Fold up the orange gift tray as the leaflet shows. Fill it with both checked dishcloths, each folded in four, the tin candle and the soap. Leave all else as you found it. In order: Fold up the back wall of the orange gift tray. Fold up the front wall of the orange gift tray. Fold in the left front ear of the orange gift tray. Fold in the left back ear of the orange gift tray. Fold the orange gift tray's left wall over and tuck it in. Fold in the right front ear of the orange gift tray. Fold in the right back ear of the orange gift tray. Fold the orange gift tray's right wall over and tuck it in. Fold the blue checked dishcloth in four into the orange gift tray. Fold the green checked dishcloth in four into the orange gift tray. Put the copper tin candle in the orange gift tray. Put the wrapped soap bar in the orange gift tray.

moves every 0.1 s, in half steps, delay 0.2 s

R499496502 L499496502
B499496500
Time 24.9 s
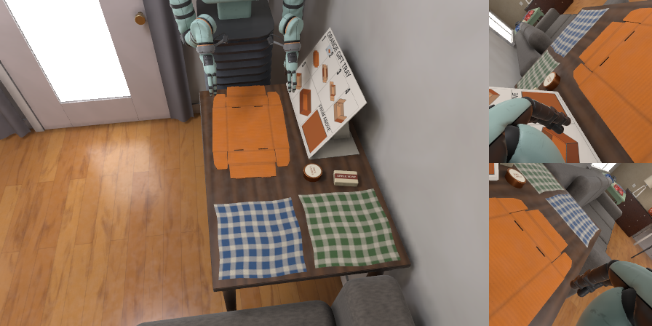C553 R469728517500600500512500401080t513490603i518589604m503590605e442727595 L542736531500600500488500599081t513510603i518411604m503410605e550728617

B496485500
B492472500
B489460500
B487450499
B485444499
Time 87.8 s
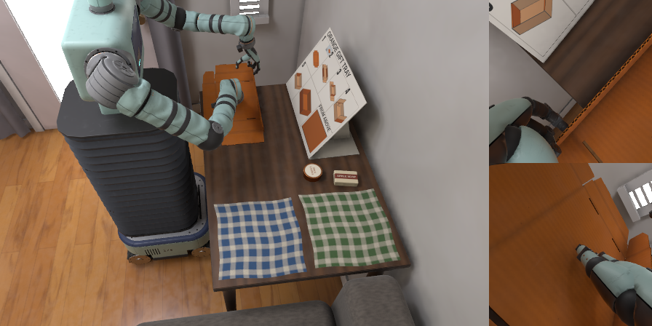C553 R494766517524596486501514599025t546587562i523621580m504629585e471703431 L499749565454589496412453493046t513500601i513419601m505464562e431705591

Ri500498502 L473514496
Rm501490510 L477514498i500507501
Ri500498503 L478516499i500508501
L480518500i500510501
L482524500i501512502
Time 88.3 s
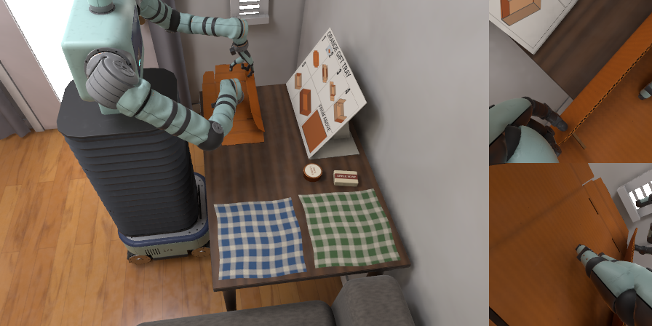C553 R494766517524596486501514599025t546587562i523621580m504629585e471703431 L493752564454589496412454493047t513500601i512417601m505464562e424708592

Ri499497503m501489510 L482528500i501514502
Ri499496505 L482530500i502515503
R502510496i499496504 L482530500i502516503
Ri500498502m501489511 L482528500i503516503
Ri500495505 Lt499500500i503517503
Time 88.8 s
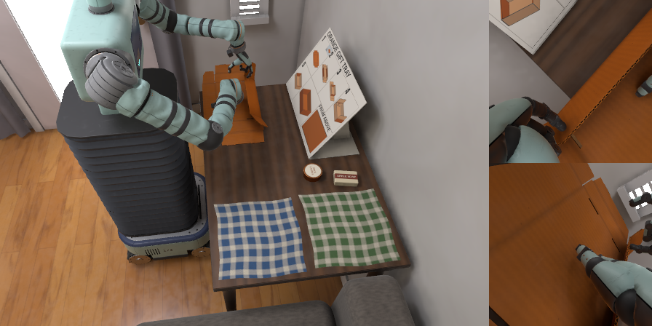C553 R494766517524596486501514599025t546587562i522621581m504629585e471703431 L492754563458591496410458493047t513500601i511416600m505464562e421709592

Ri501499501m502489511 Li503518503
Lt500501500i504519503
Ri501499500m502490510 L482528500t501500500i504520503
Ri501499500 Li504521503
Ri501499500 L480528500500500515500i504521503
R502508496i501499500 Li504522503
Ri501499499 L480528500i504523502
Ri501499499 Li504523502
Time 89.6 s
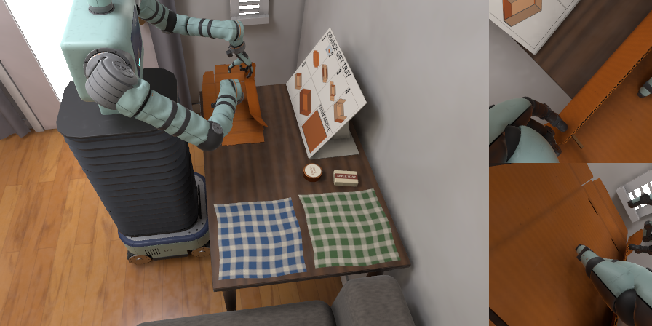C553 R493766517524596487501513599025t546587562i522620582m504629586e471703431 L492754563459591497409459492047t513500601i512417601m505464562e421709592

Ri500499498 Li503520501
Rm499491509 Li503517501
Ri499500497 L483522499i503516501
Ri499499498m498491508 L491508500i503513501
Ri499500500m497491508 L500492500i503510501
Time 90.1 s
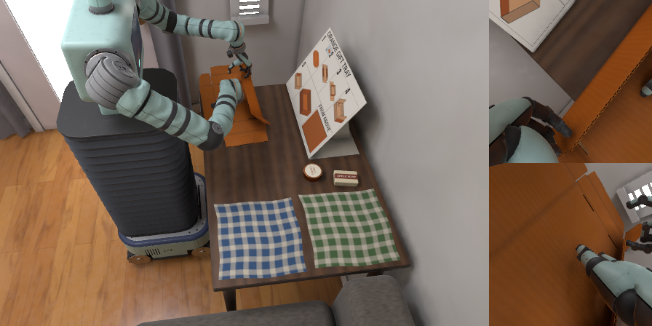C553 R493765517524596487501513599024t546587562i523619582m506628586e471703431 L491754564458591497410457492042t513500601i513427603m505464562e421709592

R504508497i500501501 L512484499i502509500
Rm496491508 L522480501i501505499
Ri500500502 L528480502i500500499
Rm495492508 L530484501i500497500
L530488501t499500500i500494500
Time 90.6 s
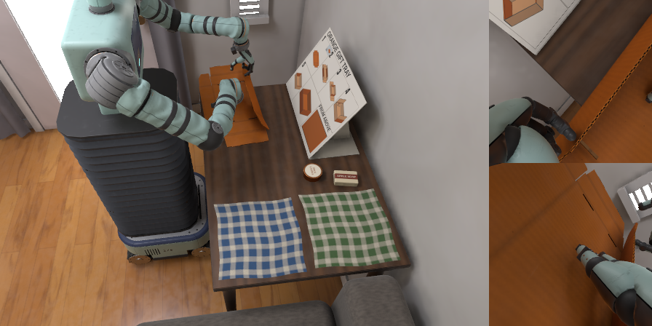C553 R493765517524596486501514599024t546587562i522620581m506628586e471703431 L495751564454588496412453492038t513500601i515434603m505464562e425707592

Rm495492508 L530492501i499493500
R504510495i500500501m495492509 L530496503i499492499
L530500503t500501500i498493499
Ri501500501m495491509 L528502502i498495499
R502510496i501500500m496491508 L526506501
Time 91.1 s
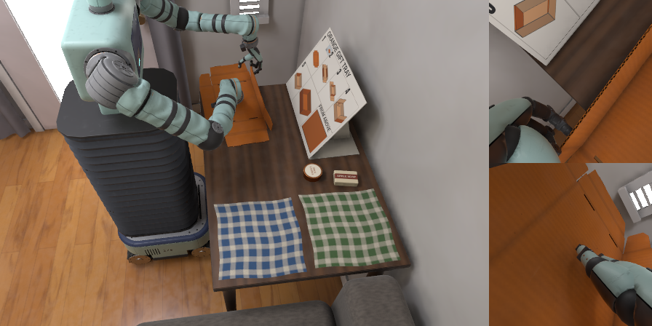C553 R494766517524596486501514599025t546587562i522621581m503629585e471703431 L503749565453588496412452493043t512500601i514425603m505464562e433705590

Rm497492508 L522506501t499500500
Rm497491509 L514508502t501500500
Ri502499500 L508504502t501500500
Lt501500500
hold
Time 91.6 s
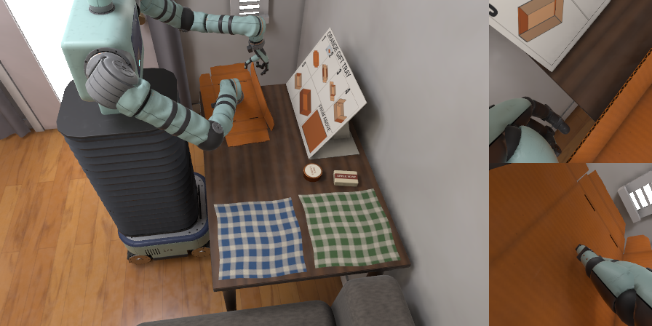C553 R493766517524596486501514599025t546587562i521621581m503629585e471703431 L509751565453588496412452493045t512500601i513422602m505464562e439704587

Rm498491509
Ri503500499m498491508 L500498500
R503500495i503500498 L500484500500498496500
R504492495i503500498 L498468499502496492500
R504488495491502500500i502500498 L496460498500496491500
R504486497494500499500i501500498m500495505 L496460498501496489500
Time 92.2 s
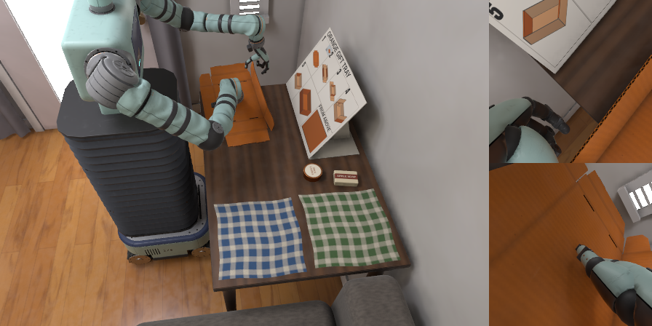C553 R494765517524596485501515599023t546587562i523620583m502627588e472703431 L509749565455589496411455492045t513500601i513422602m505464562e438703587

R506488496496494500500i499500500m501497503 L496468498501498489500
R508492497497490501500i498500500 L495480497501498487500
R512494497498488499500m502505496 L488490497500502485500
R515496496498488499500i499500499m502507494 L482496496500504485500e467516504
R515496496500488500500m501506494 L472498494500506485500e458518505
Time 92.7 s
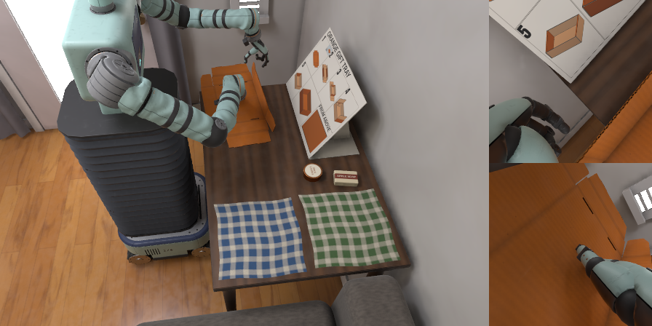C553 R496763517524596484496518598020t546587562i523617585m502621593e474700432 L509741565466594496407465489045t513500601i513422602m505464562e435703591

R515496496500486500500i500503496m501503496 L464498492500508482500
R512496497500486500500 L455498492500508482500
R512496497500488500500m500499500 L447500491500506482500
R508496497500490500500 L439500489501506483500
R504498497500490500500i501503496m500499500 L433500487501508483500
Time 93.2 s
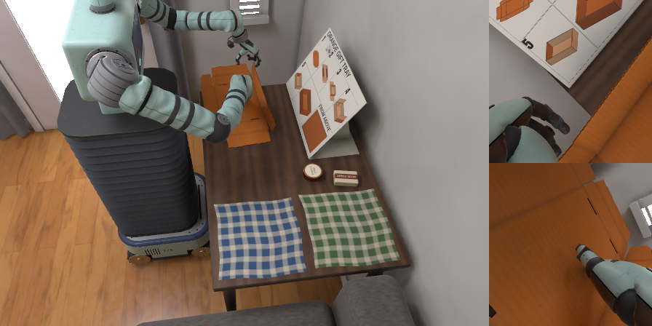C553 R501762516526595486484519597022t546587562i522617585m504626589e476697432 L500742564481598498402481495045t513500601i513422602m505464562e421707594

R502504496500492500500m500504495 L431500488500508482500
R499508497m500505494 L431502488500508480500
R498506499500498500500 L431504488500508480500
Rm500504494 L433504487500508482500
Rm501504495 L440504487500508480500
